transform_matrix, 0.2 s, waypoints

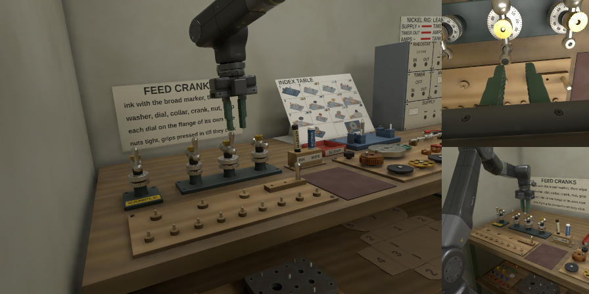R 670 141 1022, 0 -2 -100, 2 -100 2, 25. Camera 19 415 1129, 92 -32 -22, -35 -93 -8
matrix: 1.000 0.021 -0.002 0.670 0.021 -1.000 -0.018 0.141 -0.002 0.018 -1.000 1.022; gripper: 0.025

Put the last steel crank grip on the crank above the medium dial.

matrix: 1.000 0.022 -0.003 0.642 0.022 -1.000 -0.018 0.109 -0.003 0.018 -1.000 1.017; gripper: 0.028
